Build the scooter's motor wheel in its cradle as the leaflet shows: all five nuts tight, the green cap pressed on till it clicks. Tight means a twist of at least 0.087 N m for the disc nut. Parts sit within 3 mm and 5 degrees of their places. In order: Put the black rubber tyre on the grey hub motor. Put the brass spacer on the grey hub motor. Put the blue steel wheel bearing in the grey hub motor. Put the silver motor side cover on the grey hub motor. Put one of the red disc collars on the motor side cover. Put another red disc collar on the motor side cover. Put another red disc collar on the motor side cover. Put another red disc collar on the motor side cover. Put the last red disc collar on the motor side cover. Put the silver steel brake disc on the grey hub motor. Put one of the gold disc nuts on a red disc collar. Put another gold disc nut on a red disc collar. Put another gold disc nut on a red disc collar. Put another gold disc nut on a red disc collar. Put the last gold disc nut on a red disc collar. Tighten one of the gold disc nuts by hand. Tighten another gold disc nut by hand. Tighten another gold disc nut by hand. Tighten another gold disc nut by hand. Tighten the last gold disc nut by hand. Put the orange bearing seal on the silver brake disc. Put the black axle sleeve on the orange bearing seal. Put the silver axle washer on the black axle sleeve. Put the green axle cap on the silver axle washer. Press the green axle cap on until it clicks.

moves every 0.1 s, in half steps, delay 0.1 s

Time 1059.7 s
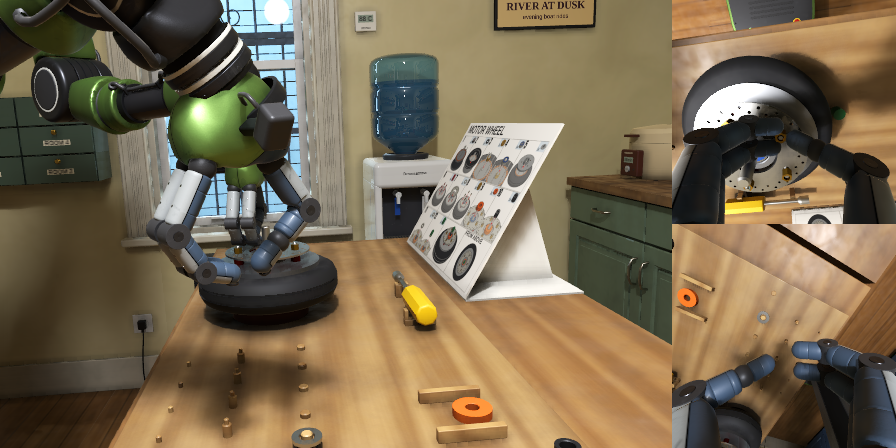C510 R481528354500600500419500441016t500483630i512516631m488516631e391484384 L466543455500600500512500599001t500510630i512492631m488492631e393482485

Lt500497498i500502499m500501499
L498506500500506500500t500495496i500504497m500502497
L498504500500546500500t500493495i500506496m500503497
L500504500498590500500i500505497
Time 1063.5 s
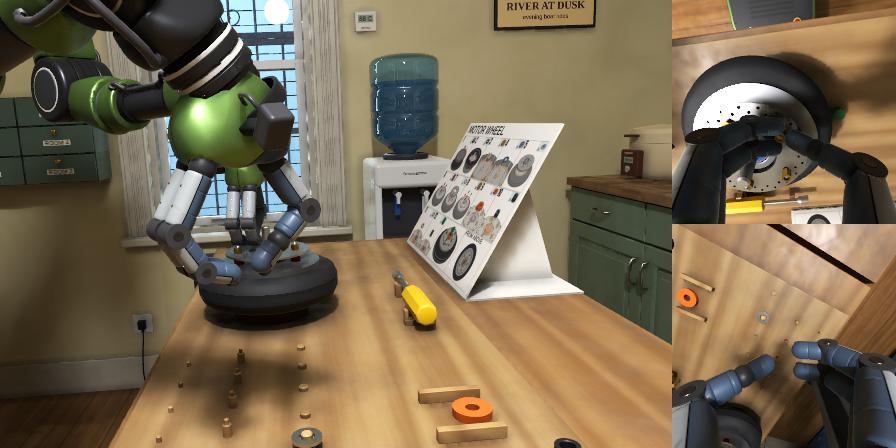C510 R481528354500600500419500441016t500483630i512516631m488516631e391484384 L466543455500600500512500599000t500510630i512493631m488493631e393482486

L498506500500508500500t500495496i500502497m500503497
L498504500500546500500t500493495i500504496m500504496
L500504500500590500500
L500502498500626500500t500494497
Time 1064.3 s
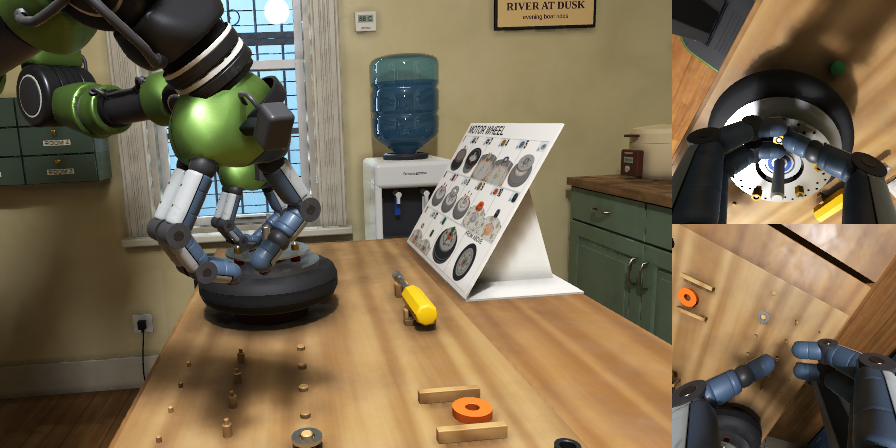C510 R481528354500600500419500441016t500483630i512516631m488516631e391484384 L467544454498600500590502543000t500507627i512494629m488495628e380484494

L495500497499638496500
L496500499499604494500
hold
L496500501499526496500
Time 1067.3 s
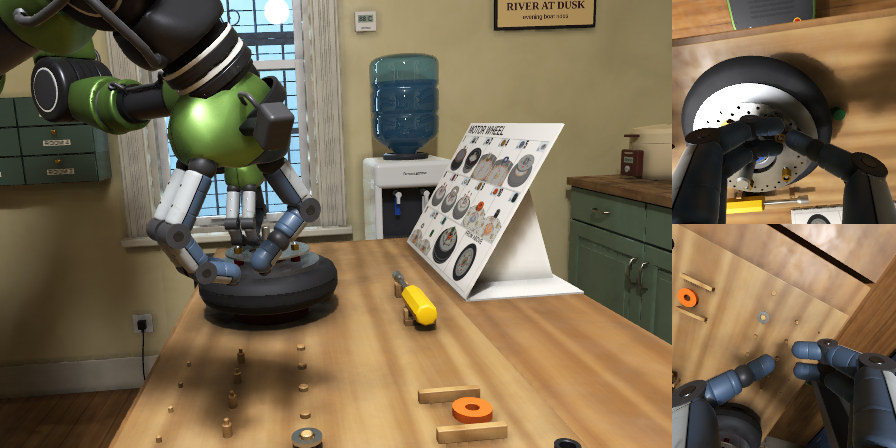C510 R481528354500600500419500441016t500483630i512516631m488516631e391484384 L466543455500600500512500599000t500510630i512492631m488493631e393482486

L498506500500546500500t500493495i500506496m500503496
L500504498500592500500m500504497
L500502498500626500500
L499500496500644500500
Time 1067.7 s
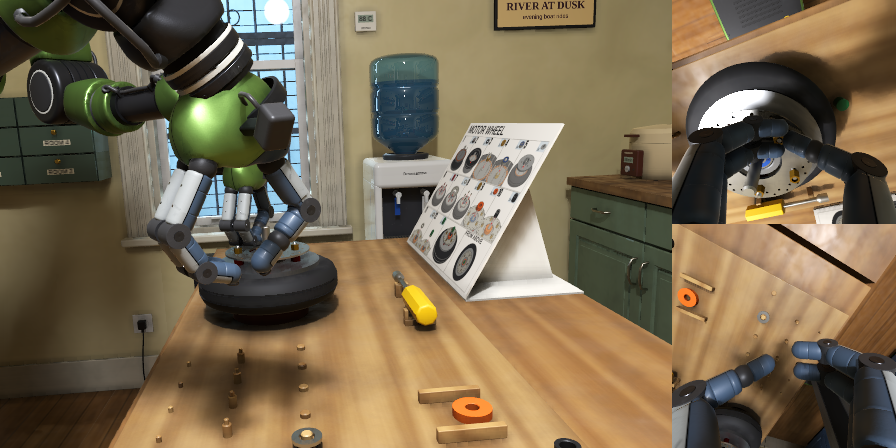C510 R481528354500600500419500441016t500483630i512516631m488516631e391484384 L467544455499600500548501588000t500508627i512496628m488494629e387483489

L499500496500648498500i500502499
L497500497500650498500
L497500497499646496500
L495500497499640496500
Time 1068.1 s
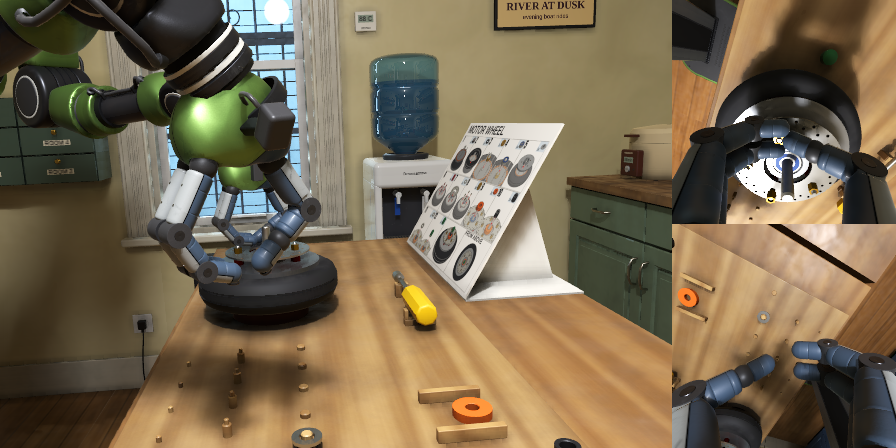C510 R481528354500600500419500441016t500483630i512516631m488516631e391484384 L467544454498600500597502524000t500508627i512496628m488495629e378484496

L495500497499604494500
L496500499499562494500
hold
L496500501500508498500
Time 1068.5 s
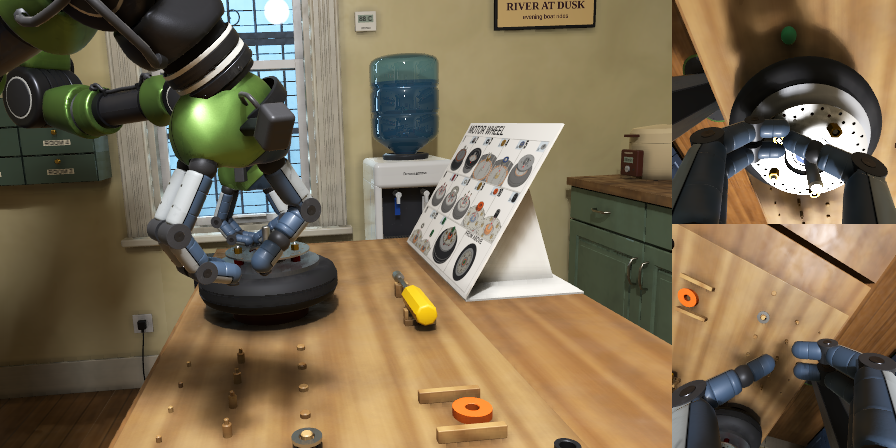C510 R481528354500600500419500441016t500483630i512516631m488516631e391484384 L467544454500600500598500479000t500508627i512496628m488495629e373484498

hold
hold
L494496501t500495498i500501500m500502499
L494492501500494500500t500499500i500498501m500499501
L492492502500458500500t500504502i500494502m500495502
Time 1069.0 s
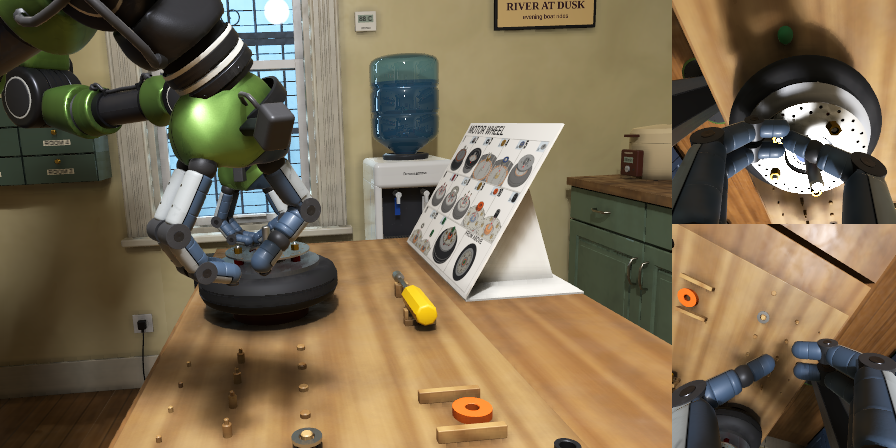C510 R481528354500600500419500441016t500483630i512516631m488516631e391484384 L467544454500600500598500479000t500508628i512496629m488494629e373484498

L493494504500418500500t500506502i500492502m500493502
L495496503500382500500t500505501i500492502
L499498504502362500500t500504500i500495501m500496500
L501498504502354500500t500502500i500498500m500499500
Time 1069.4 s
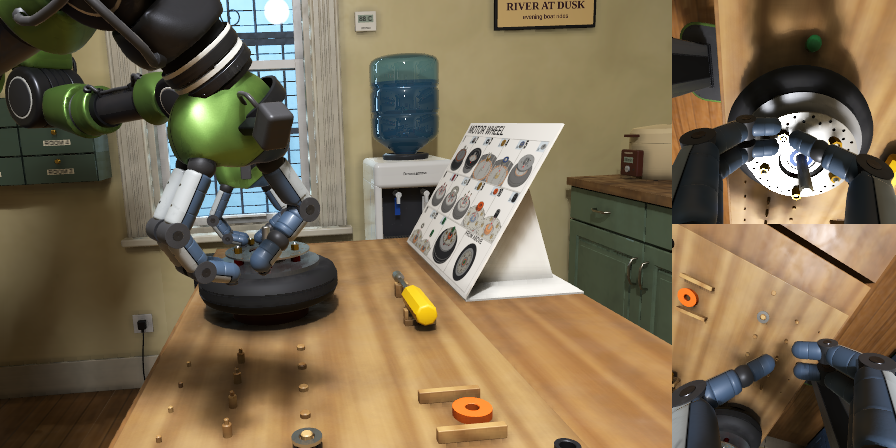C510 R481528354500600500419500441016t500483630i512516631m488516631e391484384 L466543454499600499595501532009t500514630i512488631m488488631e377484496

L501498504501352498500
L499498502502350500500
L497498503502354500500
L497498503502388501500t500499500
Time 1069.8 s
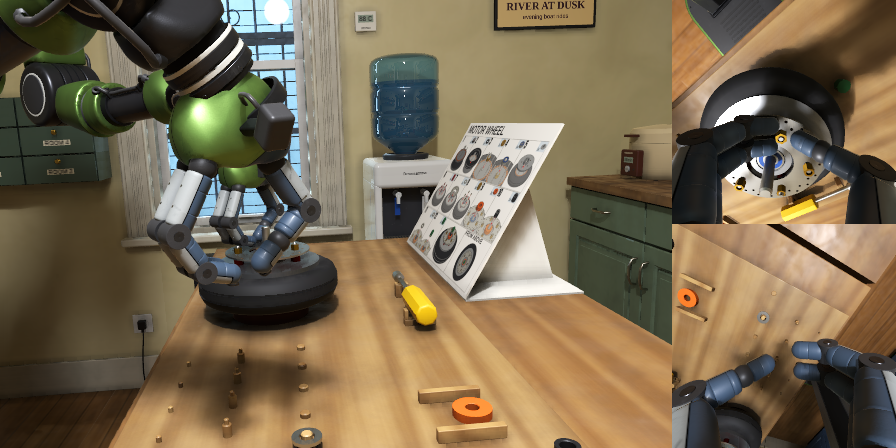C510 R481528354500600500419500441016t500483630i512516631m488516631e391484383 L466543454500600499540501592010t500515629i512487631m488487631e388483488

L497498503502434501500
hold
hold
hold
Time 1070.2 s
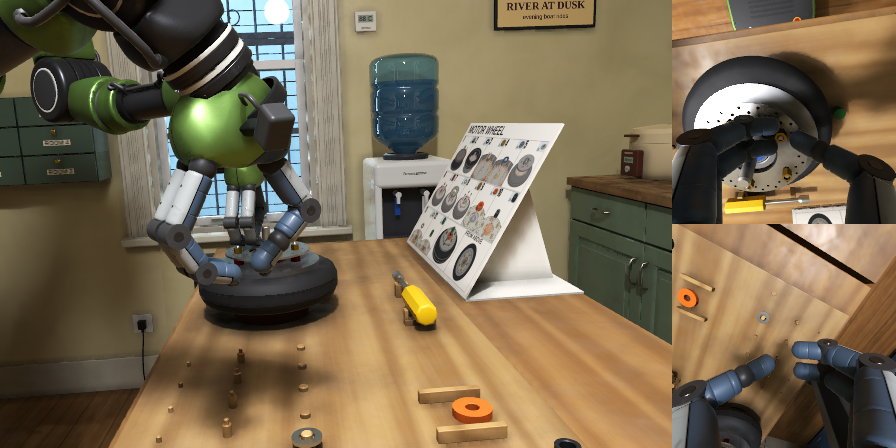C510 R481528354500600500419500441016t500483630i512516631m488516631e391484384 L466543455500600500512500599009t500514629i512487631m488487631e392482486

hold
Lt500495500i500505500m500505500
L498502500
Lt500495500i500505500m500505500
L498504500t500501500i500505500m500505500
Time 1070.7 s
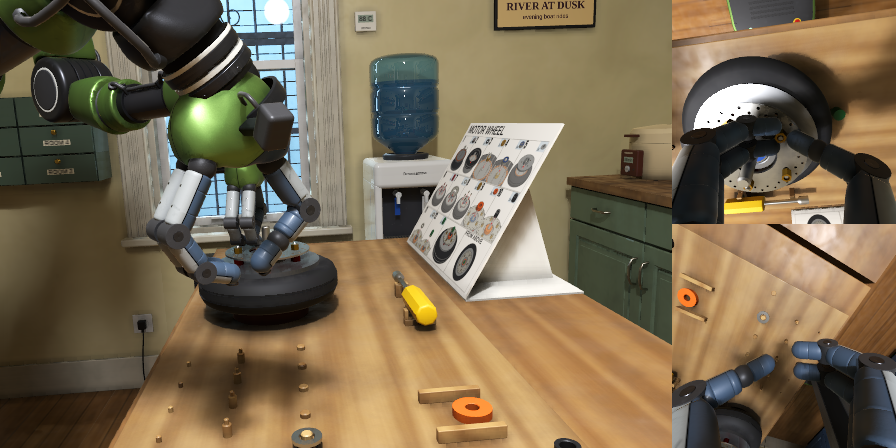C510 R481528354500600500419500441016t500483630i512516631m488516631e391484384 L466543455500600500512500599002t500510630i512491631m488491631e393482486

Lt500499499i500501499m500501499
L498504500500508500500t500496497i500502498m500503497
L498504500500546500500t500493496i500503497m500504496
L498504500500590500500t500493496i500504497m500505497
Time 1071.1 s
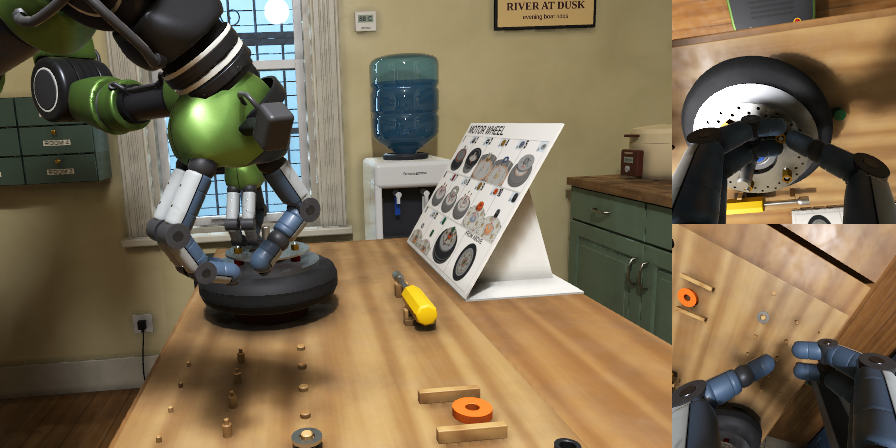C510 R481528354500600500419500441016t500483630i512516631m488516631e391484384 L466544455500600500515500599000t500509628i512493630m488493630e392483486

L500502500500626500500m500504498
L500500498500644498500
L498500499500648498500i500503499
L497500497500650498500
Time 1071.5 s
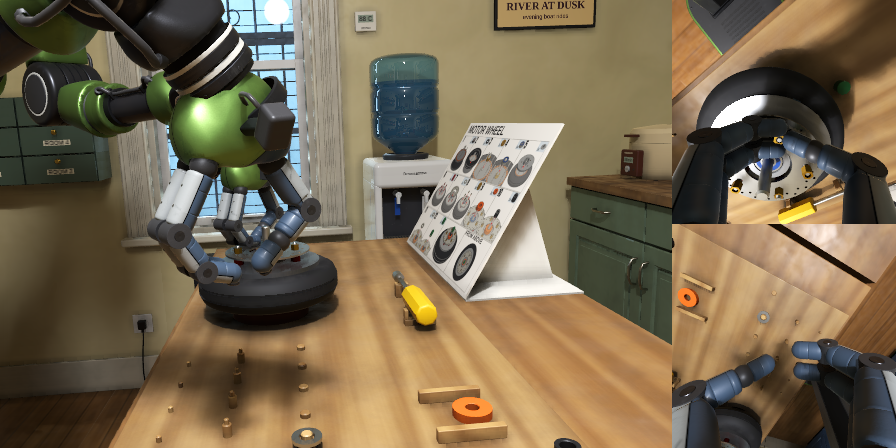C510 R481528354500600500419500441016t500483630i512516631m488516631e391484384 L467544455499600500573501569000t500508627i512494629m488495629e382484493

L497500497500646498500
L495500497499640496500
L498500499499604494500
L496500501499560494500
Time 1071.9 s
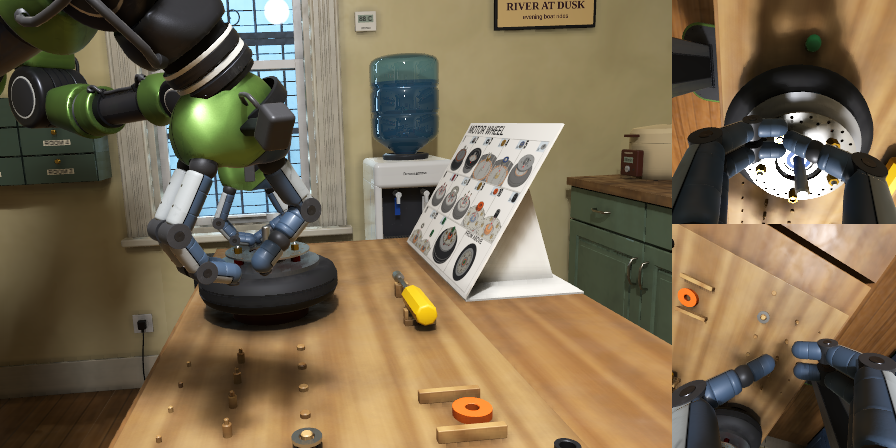C510 R481528354500600500419500441016t500483630i512516631m488516631e391484384 L467544454498600500600502495000t500508627i512494629m488496629e375484497

L496500501
hold
hold
hold
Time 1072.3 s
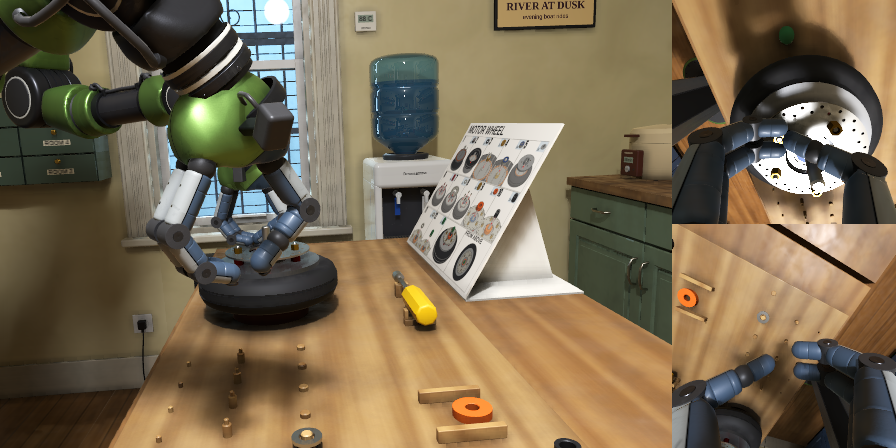C510 R481528354500600500419500441016t500483630i512516631m488516631e391484384 L467544454500600500598500478000t500507627i512494629m488496629e373484498

L496496501t500495498
L495492503500494500500t500499500i500499500m500499500
L495492503500460500500t500504501i500495501m500494501
L495494503500418500500t500506502i500494502m500492502
L495496505500382500500t500505501i500494501
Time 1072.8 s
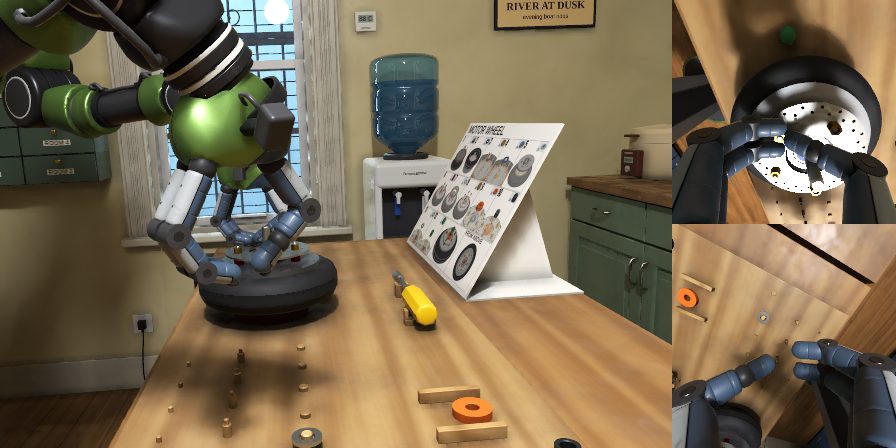C510 R481528354500600500419500441016t500483630i512516631m488516631e391484384 L467543454499600500599501489001t500511629i512492630m488492629e374484498

L499498504500362498500t500503501m500496501
L499498504501354498500m500499500
L500498502501352498500
L499498502502350500500
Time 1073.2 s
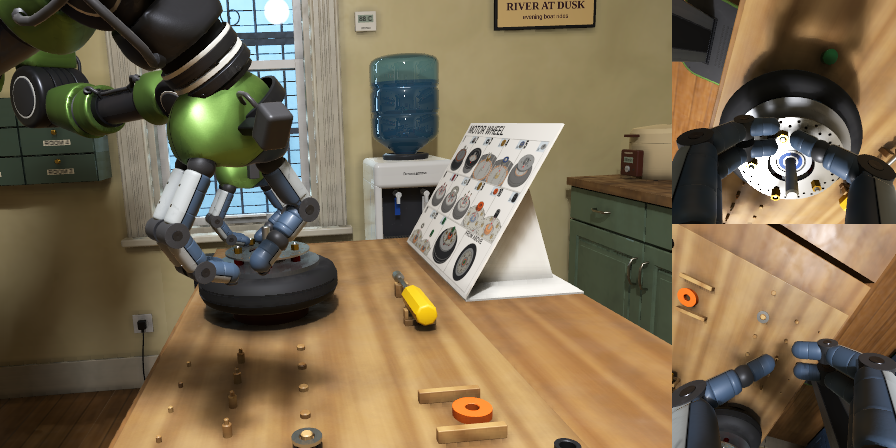C510 R481528354500600500419500441016t500483630i512516631m488516631e391484383 L466543454500600499580501559010t500514630i512487631m488487631e382484492

L499498502502354500500i500501500
L497498503502388501500
L497498503502434501500
L497498503
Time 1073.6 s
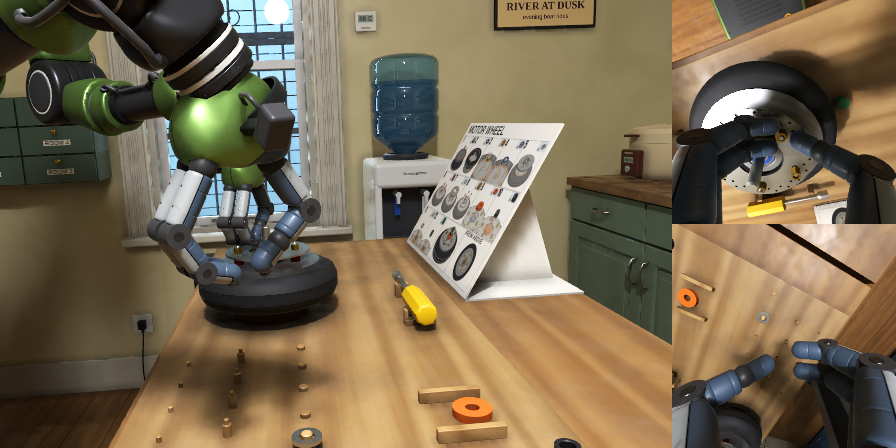C510 R481528353500600500419500441016t500483630i512516631m488516631e391484384 L466543455501600500519500598010t500514630i512488631m488488631e392483486

Lt500499500
hold
hold
L498500500t500495500i500505500m500505500
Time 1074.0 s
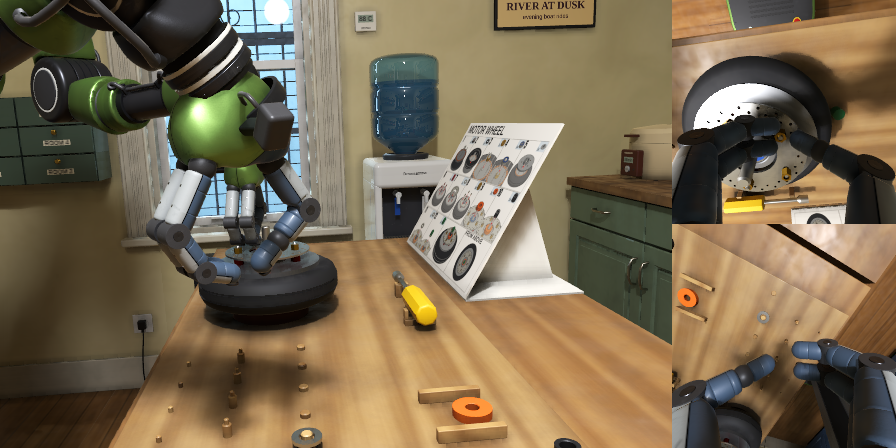C510 R481528354500600500419500441016t500483630i512516631m488516631e391484384 L466543455500600500512500599009t500514630i512488631m488488631e392482486

L498502500t500495500
L498504500t500495500i500505500m500505500
Lt500500499i500502500m500505500
L498504500t500498498i500501499m500501499
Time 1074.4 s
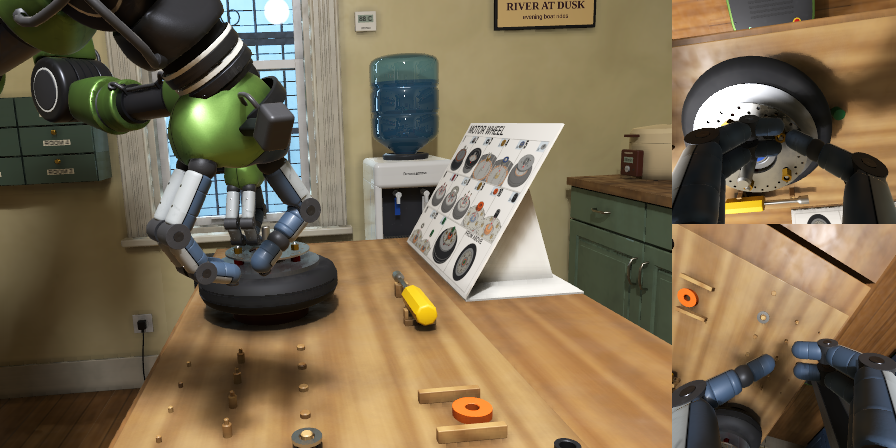C510 R481528354500600500419500441016t500483630i512516631m488516631e391484384 L466543455500600500512500599000t500510630i512492631m488492631e393482486

L498506500498508500500t500495497i500503498m500502498
L498504500498546500500t500492496i500505497m500503497
L500504500498590500500
L500502498500626500500
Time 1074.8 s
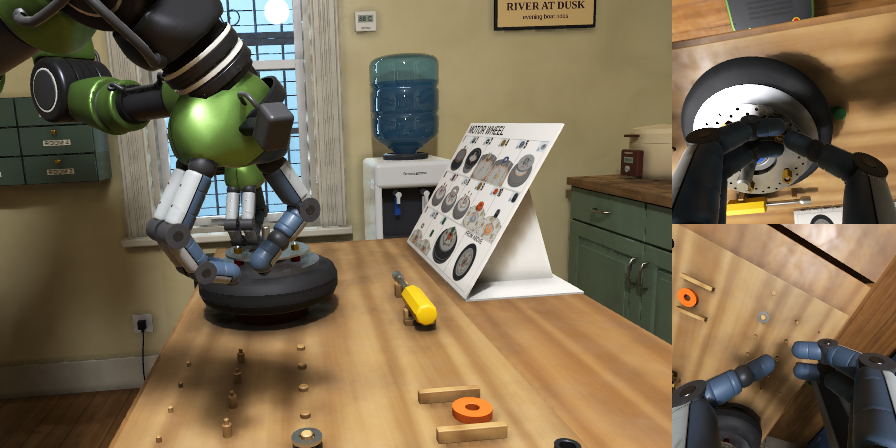C510 R481528354500600500419500441016t500483630i512516631m488516631e391484384 L466544455500600500524500597000t500508628i512494629m488494629e390483487

L499502496501644498500
L499500494501650498500m500503499
L497500495501650498500
L497500495500646498500
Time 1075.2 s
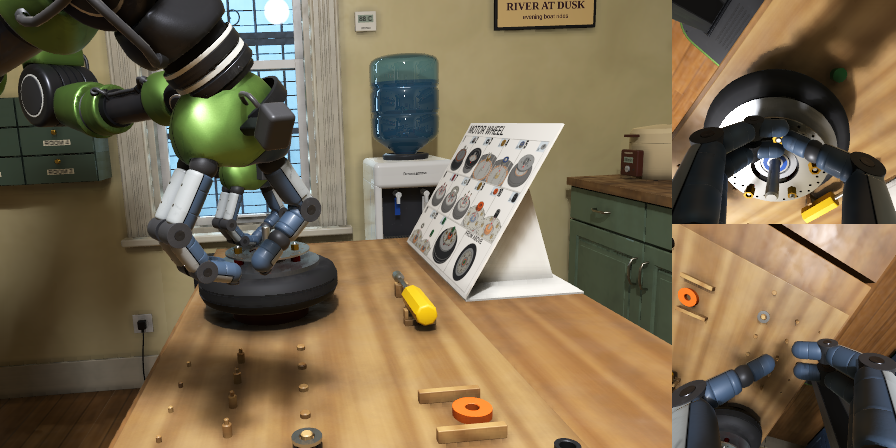C510 R481528354500600500419500441016t500483630i512516631m488516631e391484384 L467544455499600500585501552000t500507627i512496629m488494629e380484494

L495502497499638496500
L495500497499604494500
L496500499499562494500
hold
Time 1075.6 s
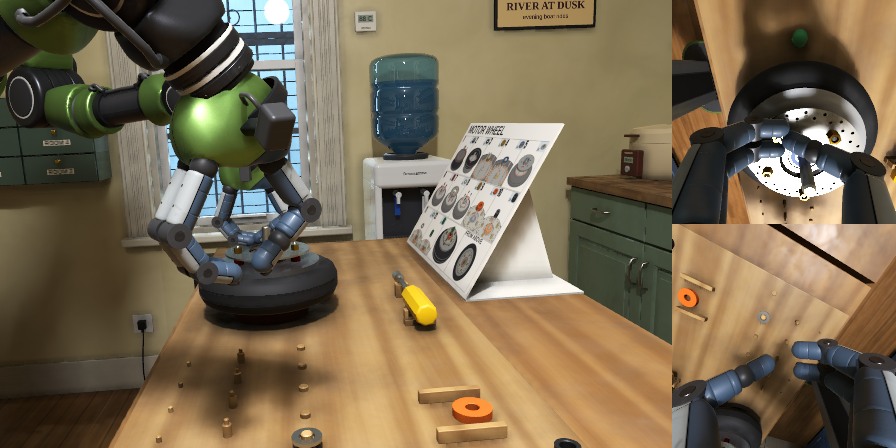C510 R481528354500600500419500441016t500483630i512516631m488516631e391484384 L467544454499600500599501485000t500507628i512496629m488495629e374484498

hold
hold
hold
L494498501m500502499
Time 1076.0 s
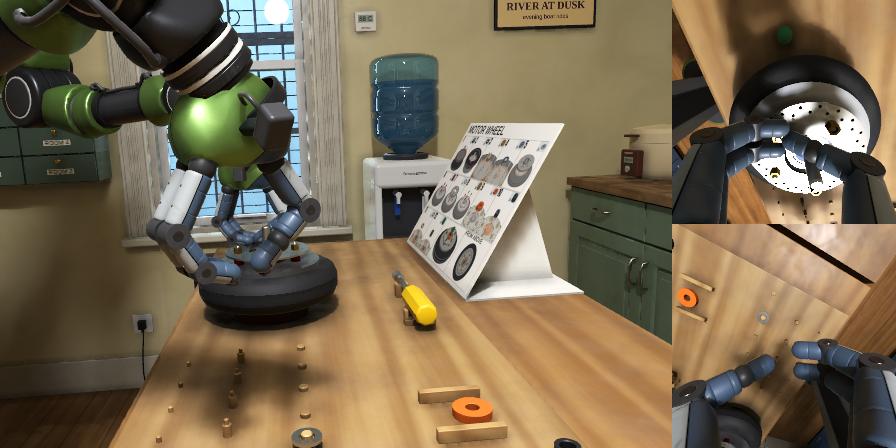C510 R481528354500600500419500441016t500483630i512516631m488516631e391484384 L467544454500600500598500478000t500507628i512496629m488495629e373484498

L492494502500492500500t500499499i500498500m500499500
L493494504500458502500t500504501i500494501m500495501
L493496504500416502500t500506502i500492502m500493502
L495496503500382500500t500506501i500492502m500493501
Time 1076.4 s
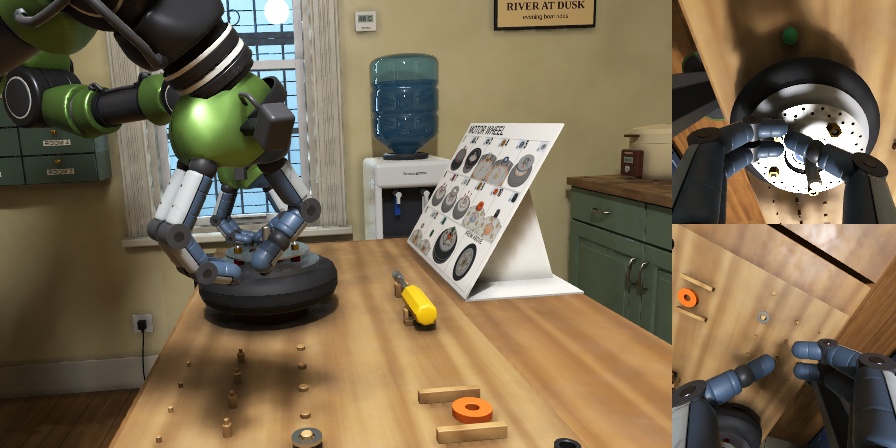C510 R481528354500600500419500441016t500483630i512516631m488516631e391484384 L467543454499600500600501496003t500511629i512492629m488491630e374484498

L497498503501362498500
L499498504501354498500m500498500
L501498504501352498500i500500501
L501498504502350500500t500501501i500501500m500501500
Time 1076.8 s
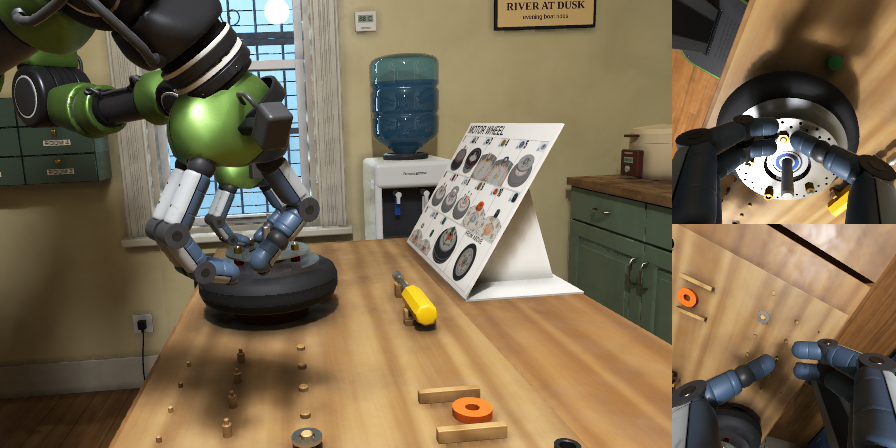C510 R481528354500600500419500441016t500483630i512516631m488516631e391484383 L466543454500600499574501568011t500514629i512487631m488487631e382484492

L499498502502354500500
L497496503502388501500
L497498503502434501500
L497498503t500499500
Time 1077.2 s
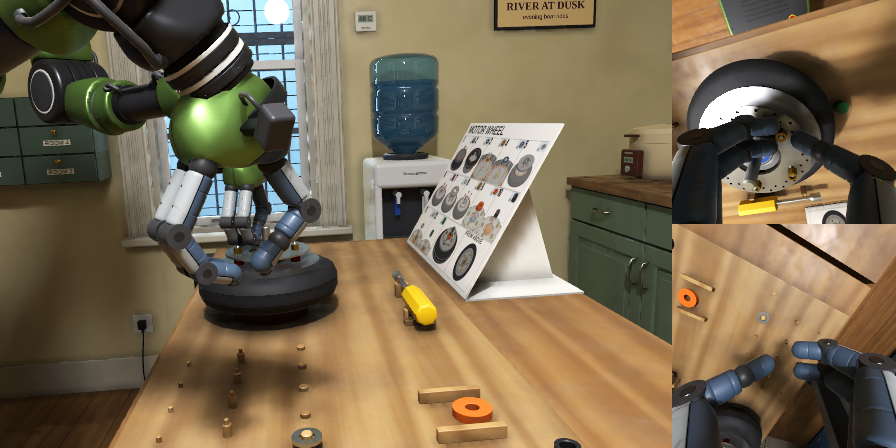C510 R481528353500600500419500441016t500483630i512516631m488516631e391484384 L466543455501600500515500599010t500515630i512488631m488488631e392483486

hold
hold
hold
L498500500t500495500i500505500m500505500
L498502500
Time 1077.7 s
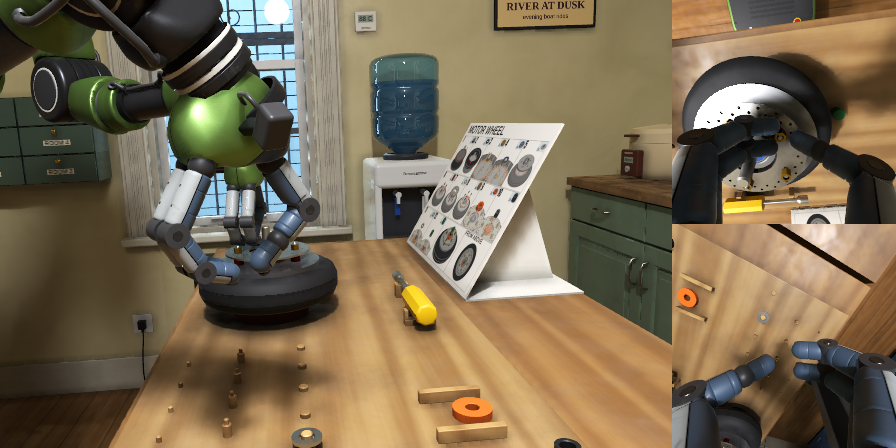C510 R481528354500600500419500441016t500483630i512516631m488516631e391484384 L466543455500600500512500599009t500514630i512488631m488488631e393482486

L498504500t500495500i500505500m500505500
Li500505500m500505500
L498504500t500498498i500501499m500501499
L498506500500508500500t500495496i500503497m500503497
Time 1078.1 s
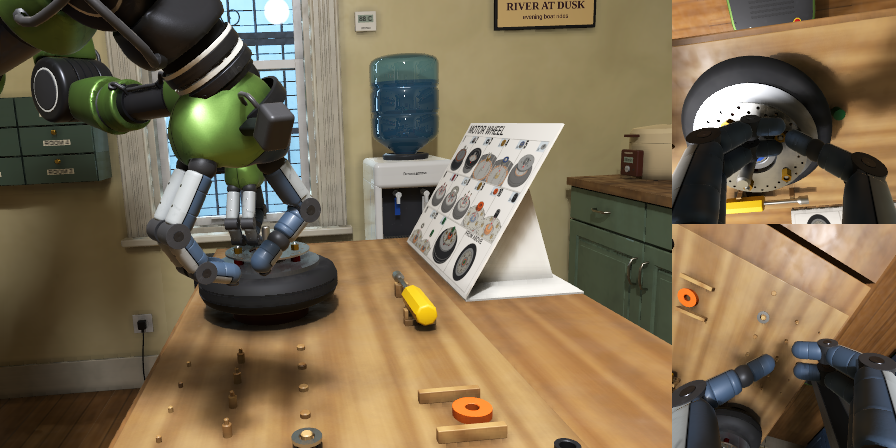C510 R481528354500600500419500441016t500483630i512516631m488516631e391484384 L466543455500600500512500599000t500509630i512493631m488493631e393482486

L498506500500546500500t500493495i500504496m500504496
L498504500500592500500
L500502498500626500500
L500500498500644500500i500503499m500503499
